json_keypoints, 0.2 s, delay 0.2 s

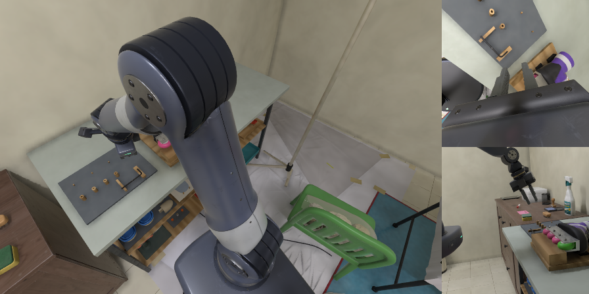R 515 164 187, 39 3 -92, 92 -12 38, 28. Base. Camera -6 143 720, 52 -36 -78, -55 -83 1
{"arm": {"points": [468.6, 160.8, 297.3, 493.0, 167.2, 177.6, 536.7, 161.4, 195.6]}, "base": [0.0, 0.0, 0.000]}

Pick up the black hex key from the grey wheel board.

{"arm": {"points": [438.8, 192.1, 311.3, 474.6, 200.1, 194.6, 515.8, 206.9, 217.4]}}
